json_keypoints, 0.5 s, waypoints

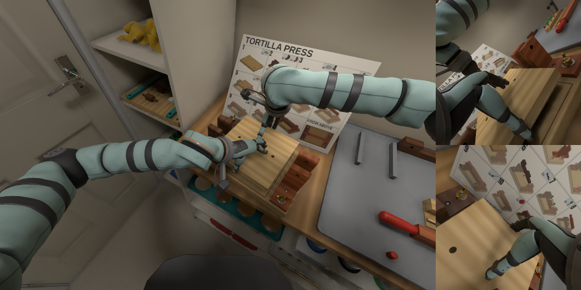R 516 -147 90, -26 19 -95, 74 -59 -32, 81, tips 13 -11 103, 20 89 104, 5 90 105. L 417 -90 85, 17 -30 -94, -48 81 -34, 81, tips 13 17 101, 20 -88 105, 5 -90 105. Base. Camera 143 0 507, 61 1 -79, 1 -100 0
{"right": {"points": [546.5, -170.3, 203.7, 478.2, -117.5, 106.4, 552.9, -176.5, 73.9], "thumb": [13.2, -10.5, 103.3], "index": [20.1, 89.4, 104.2], "middle": [5.2, 89.7, 105.3]}, "left": {"points": [396.7, -54.6, 197.8, 392.9, -49.7, 67.8, 441.4, -130.8, 102.3], "thumb": [12.6, 16.7, 100.9], "index": [19.9, -88.2, 104.6], "middle": [5.3, -89.7, 105.4]}, "base": [0.0, 0.0, 0.000]}

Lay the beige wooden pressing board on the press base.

{"right": {"points": [540.1, -165.7, 195.0, 473.3, -114.5, 97.8, 541.6, -167.6, 66.5], "thumb": [13.2, -10.5, 103.4], "index": [18.7, 63.5, 108.6], "middle": [5.2, 72.7, 105.3]}, "left": {"points": [400.3, -56.5, 191.7, 398.0, -52.2, 62.1, 444.4, -132.2, 96.1], "thumb": [2.5, -18.9, 105.5], "index": [19.2, -89.0, 104.3], "middle": [5.2, -89.2, 105.3]}, "base": [0.0, 0.1, 0.001]}
